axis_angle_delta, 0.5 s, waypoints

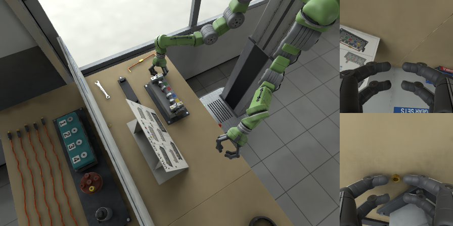R 565 -277 6, 26 23 -94, -65 76 0, 23, tips 19 -20 130, 18 20 131, -18 20 131, -18 -20 131. L 583 419 199, 64 19 -75, -36 93 -7, 17, tips 19 17 131, 18 -17 131, -18 -16 130, -18 17 131. Base. Camera 961 501 1119, -25 -38 -89, -86 50 3

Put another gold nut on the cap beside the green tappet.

right position: 0.0 0.1 -0.2; rotation: -0.47 -0.80 -0.38 0.2; gripper: 1.5; thumb: 0.0 0.6 0.1; index: 0.0 -0.4 0.0; middle: 0.0 -0.5 0.0; ring: 0.0 0.5 0.0
left position: 0.0 0.0 0.0; gripper: 1.8; thumb: 0.0 0.0 0.0; index: 0.0 0.0 0.0; middle: 0.0 0.0 0.0; ring: 0.0 0.0 0.0
base: 0.0 0.0 0.0
